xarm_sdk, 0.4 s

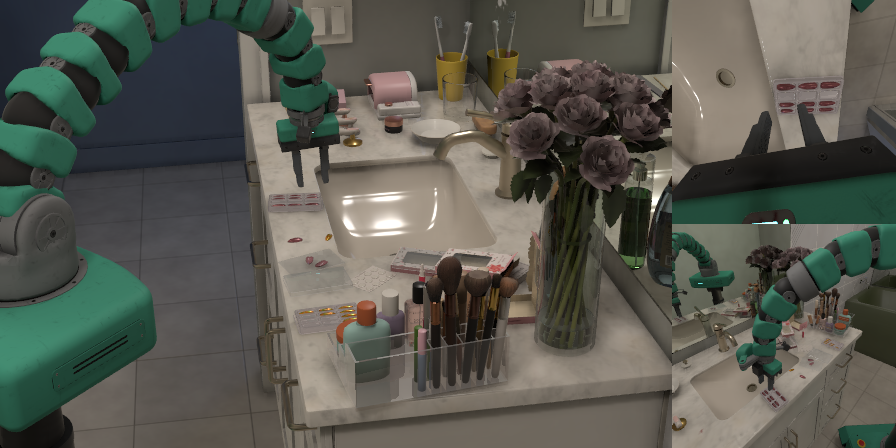R 710 9 52, 8 0 -100, -75 66 -6, 37. Camera -801 -1218 934, 71 55 -45, 60 -80 -3
arm.set_servo_cartesian([710.3, 9.2, 52.4, -176.6, 2.9, -131.5])
arm.set_gripper_position(288)

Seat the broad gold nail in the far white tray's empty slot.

arm.set_servo_cartesian([682.4, -19.5, 70.6, -170.7, 4.2, -115.5])
